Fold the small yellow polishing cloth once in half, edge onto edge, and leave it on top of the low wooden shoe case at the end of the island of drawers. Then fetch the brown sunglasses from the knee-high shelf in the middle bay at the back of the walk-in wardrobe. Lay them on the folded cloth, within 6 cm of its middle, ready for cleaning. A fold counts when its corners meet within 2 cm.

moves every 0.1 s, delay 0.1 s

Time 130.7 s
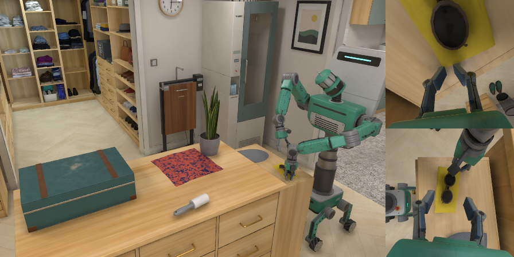C523 R653747715514585449403500474063e676640796 L655782677500600500600500504018e730695655

L500501500
L499501500500500500491
L499501501500500500491
hold
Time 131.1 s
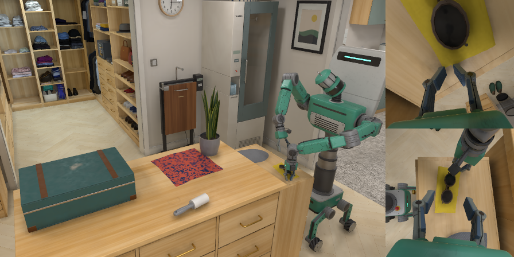C523 R653747715514585449403500474063e676640796 L655782676501600500600499504011e730695655

L500500501
L499500501499500501500
hold
hold
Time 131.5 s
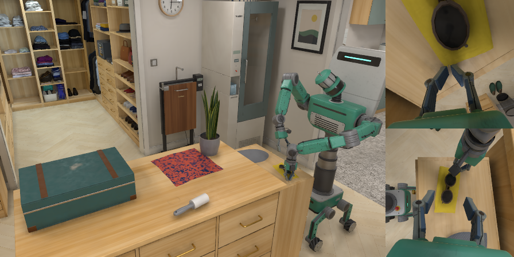C523 R653747715514585449403500474063e676640796 L654782677500600500600500504008e730695655

hold
L501499500
L501496500
L501493500
L501490500500500500514
L502489500
